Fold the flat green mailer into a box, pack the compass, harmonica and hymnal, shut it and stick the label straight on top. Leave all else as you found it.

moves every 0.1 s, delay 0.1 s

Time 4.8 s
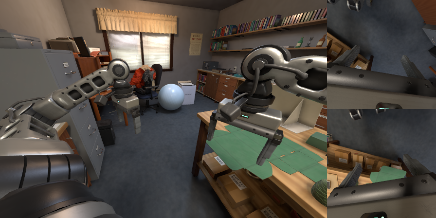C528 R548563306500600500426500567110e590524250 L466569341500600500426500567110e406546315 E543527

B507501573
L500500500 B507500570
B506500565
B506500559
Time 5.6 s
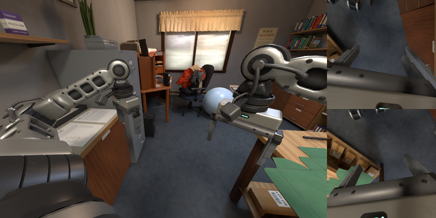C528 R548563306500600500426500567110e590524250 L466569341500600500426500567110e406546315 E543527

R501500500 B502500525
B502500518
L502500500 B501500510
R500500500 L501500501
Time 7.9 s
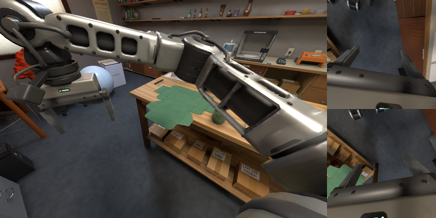C539 R446558300500600500410500456110e515520318 L383565237500600500410500456110e385542172 E475538

hold
hold
hold
hold
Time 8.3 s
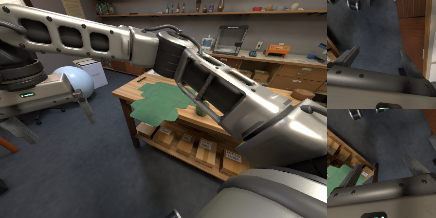C540 R439558294500600500415500447110e505520319 L383565225500600500415500447110e391541160 E469539

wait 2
B503500500
B510500501
B520500502
B529500502
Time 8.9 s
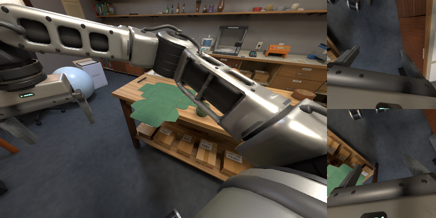C540 R439558294500600500415500447110e506520318 L383564225500600500415500447110e392541160 E469539

B537500503
B545500504
B552500504
B557500504
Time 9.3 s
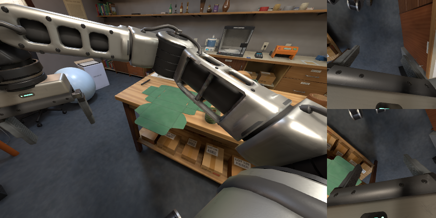C540 R439558294500600500415500447110e507520317 L383564225500600500415500447110e393541158 E469539

B562501505
B565501506
B567500506
B568500506
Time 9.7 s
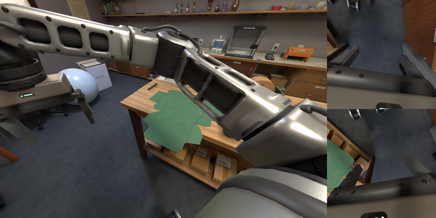C540 R439558294500600500415500447110e507520316 L383565225500600500415500447110e393541157 E469539

B568500506
B566501505
B563501505
B559500505
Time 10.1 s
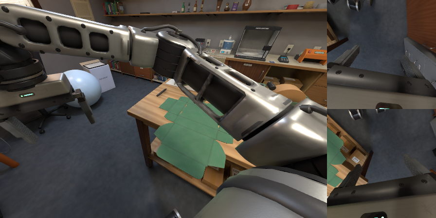C540 R439558294500600500415500447110e507520316 L383565225500600500415500447110e393541157 E469539

B553500505
B547500504
B539500503
B531500502
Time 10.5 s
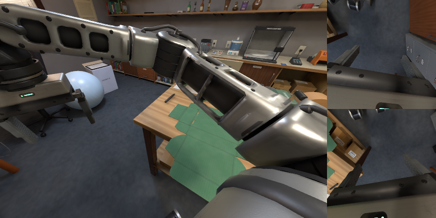C540 R439558294500600500415500447110e507520317 L383565225500600500415500447110e392541158 E469539

B523500502
B514500501
hold
hold
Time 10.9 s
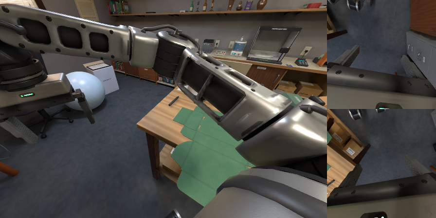C540 R439558294500600500415500447110e505520319 L383565225500600500415500447110e391541160 E469539

hold
hold
hold
hold
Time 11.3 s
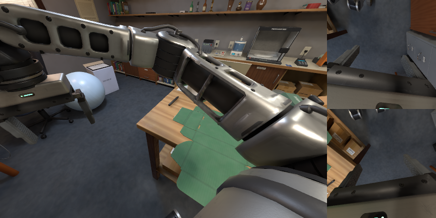C540 R439558294500600500415500447110e505520319 L383565225500600500415500447110e391541160 E469539

hold
B500500498
B501500491
B502500482
B502500472
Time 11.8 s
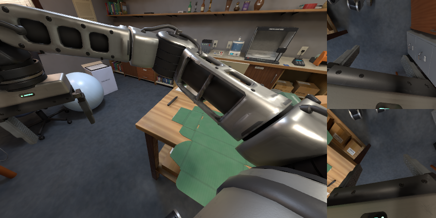C540 R439558294500600500415500447110e504520319 L383565225500600500415500447110e392541160 E469539

L500500501 B503500464
R501500500 B504500456
L500500501 B504500448
B505500441
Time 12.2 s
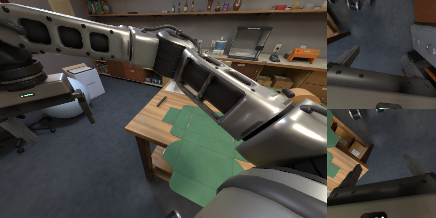C540 R439558294500600500415500447110e503520319 L383565225500600500415500447110e393541158 E469539

B506499436
R500500501 L500500501 B506499431
B506500426
B506500423
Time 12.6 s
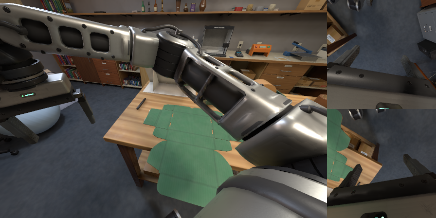C540 R439558295500600500415500447110e503520319 L383564225500600500415500447110e393541157 E469539

B507499421
B507499420
B507500419
B507500420
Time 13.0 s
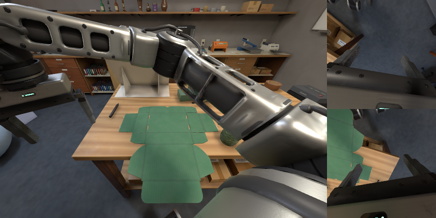C540 R439558295500600500415500447110e503520319 L383564225500600500415500447110e393541157 E469539

B506499423
B506499426
B506500430
B506500435
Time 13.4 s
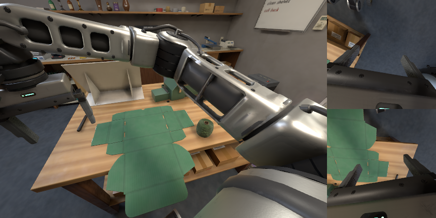C540 R439558295500600500415500447110e503520319 L383564225500600500415500447110e393541157 E469539

B505500441
B504500447
B504500454
L500500499 B504500462
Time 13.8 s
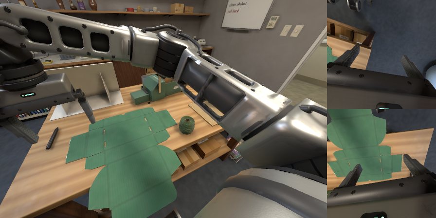C540 R439558295500600500415500447110e505520319 L383564225500600500415500447110e391541161 E469539

B503500471
R500500499 L500500499 B501500480
B500500489
R499500499 L500500499
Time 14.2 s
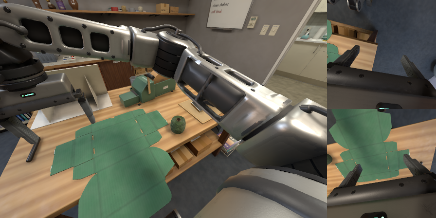C540 R439558294500600500415500447110e505520319 L383564225500600500415500447110e391541160 E469539

hold
hold
hold
R520503506497507504484e527496516 L519509520508495490461
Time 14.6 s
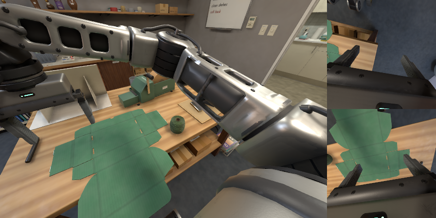C540 R439558294500600500415500447110e505520319 L383565225500600500415500447110e391541160 E469539

R540507511493515508468e553501530 L537518540516490479460
R549508514491518509500e564510531 L545520548518488476460
R548507513491517509483 L543520547519488476460
R547507513491517509500 L540519543519488478500
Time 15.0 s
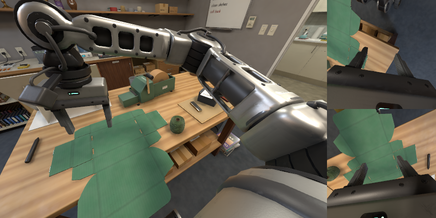C540 R455561299488599492407486466064e523521329 L398572241525594523428535440055e391542160 E469539

R547508513491518509484 L538517540519489480500
R547507513491518509500 L538519535520490481500
R547507513492517508484 L537524526520492481500
R547507514492517508500 L535529511519494482500
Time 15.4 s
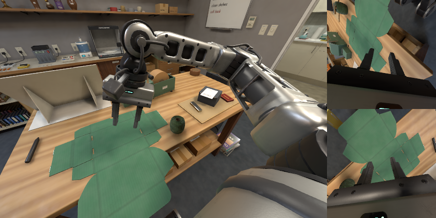C540 R476564305471594484405470494032e554529334 L414580258545572553453569446040e394546157 E469539

R546507514491517509484 L533534498519497484500
R546509512490518509500 L532536491518499486500e542545475
R545512510487520508494 L529536488517500486500e548547480
R539518505482523507500 L524536490516500487500
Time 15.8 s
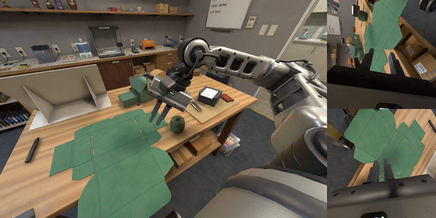C540 R498568312451585481414458530004e595537318 L430597257557539572476592470040e413567147 E469539

R532524500477524506495 L520537493516500487500
R523529493473524505500 L513536498515500488500
R515531489471523505500 L507532503513500490500
R509532486471522504500 L503519503508500494500
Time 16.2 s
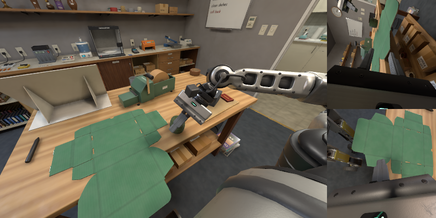C540 R508578310438573472433469568000e609536302 L436611255561513578492599490040e428581148 E469539

R506532485470522503500 L501507501
R504532484470521504500
R503532484470521504500
R503532485470521503500
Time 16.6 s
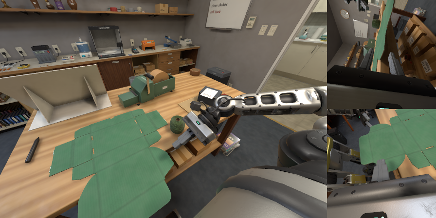C540 R511593303423554465461504592000e613534296 L436614256562507578496600495040e432587151 E469539

R504532486469521503500
R504532486469521504500
R503530487472519504500
R502519493483512502500
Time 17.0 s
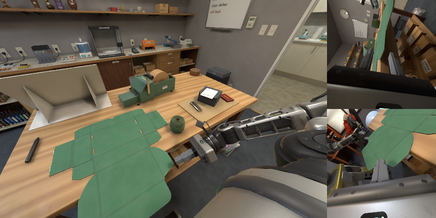C540 R512607297411534471489546588000e612537298 L436614256562507578495600494040e432587151 E469539

hold
hold
R499499500
E502500
E518505
